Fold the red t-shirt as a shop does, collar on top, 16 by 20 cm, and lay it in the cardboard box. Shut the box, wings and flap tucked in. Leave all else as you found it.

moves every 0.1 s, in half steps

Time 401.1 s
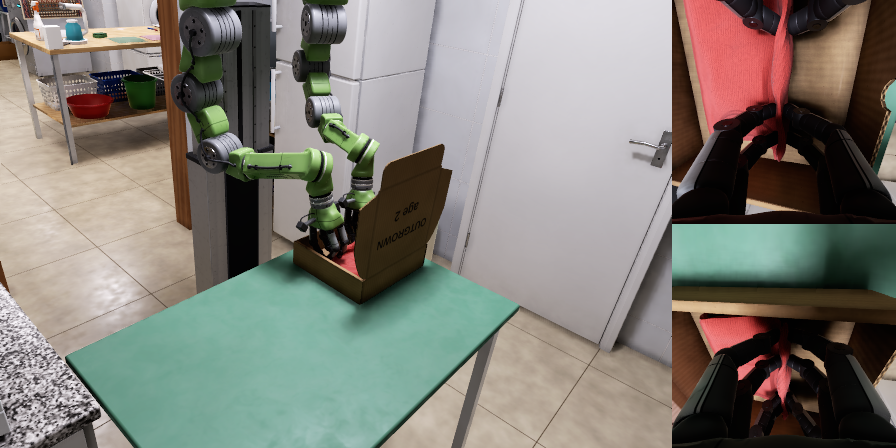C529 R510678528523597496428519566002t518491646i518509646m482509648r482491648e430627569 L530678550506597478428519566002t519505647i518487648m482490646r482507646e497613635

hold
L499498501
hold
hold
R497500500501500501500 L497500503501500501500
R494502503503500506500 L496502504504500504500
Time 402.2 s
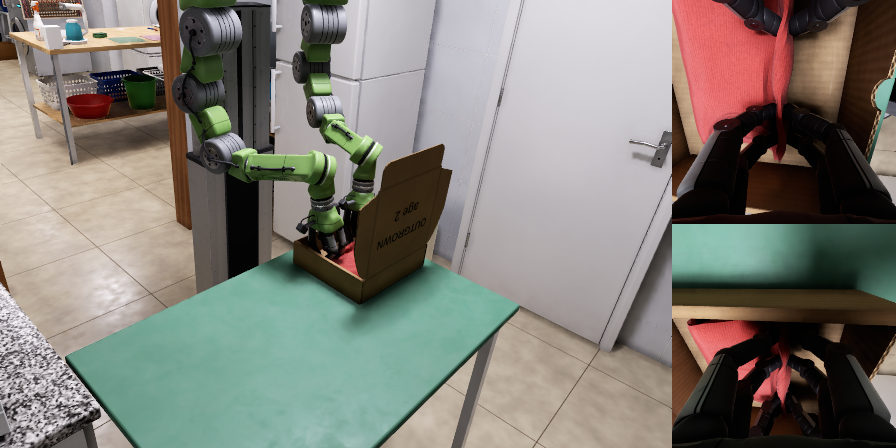C529 R508680530516599502427511567002t518491646i518509646m482509648r482491648e432627568 L528680551499599484427511567002t519505647i518487648m482490646r482508646e498612633

R494504503503500506500 L496504504504500504500
hold
R497500503501500501500
hold
hold
hold
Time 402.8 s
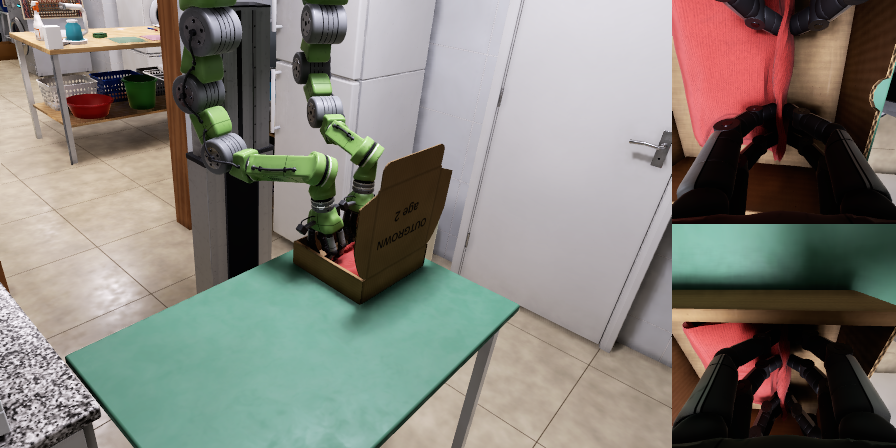C529 R508680530514599504427508567002t518491646i518509646m482510648r482491648e433627567 L528680552498599485427509568002t519505647i518487648m482490646r482508646e498612632

hold
Rt500513493i500481490m500475487r500525486 Lt500484491i500526487m500522489r500480489
Rt500504497i500491495m500488493r500512492 Lt500495496i500514493m500510495r500491495
Rt500493500i500505500m500504498r500496498 Lt500509498i500499497m500496499r500506499
Rt500489501i500511501m500511499r500489499 Lt500514499i500492499m500489500r500512500
Rt501489501i500512501m500512500r500488500 Lt500514500i500490500m500488501r500513501
Rm500510500r500489500 Lr500510501
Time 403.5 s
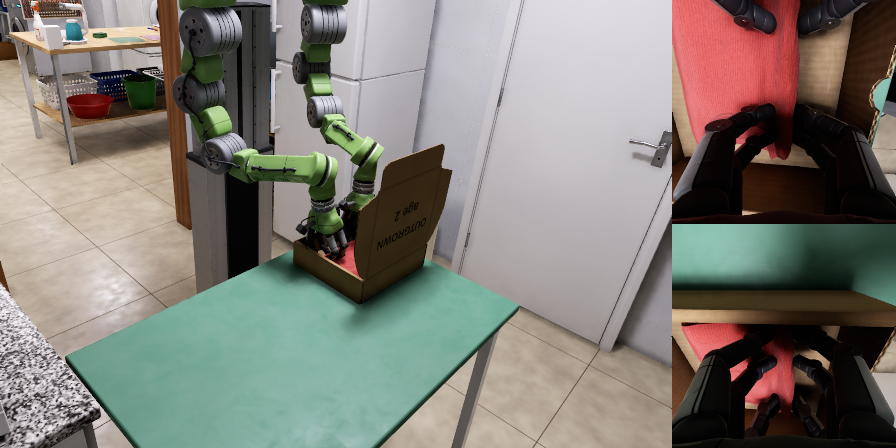C529 R507680530514599504427508567023t518480647i518519647m482519647r482482647e433627567 L528680552498599485427509568023t519520646i518481646m482481646r482519646e498612632

Rt500498500i500503500m500504500r500495500 Lt500503500i500497500m500497500r500504500
Rm500501500r500499500
Ri500499500m500499500 Lt500499500r500499500
Rt500504499i500493498m500494498r500506498
Rt500508497i500488496m500488496r500511496
Rt500508497i500488496m500488496r500512496
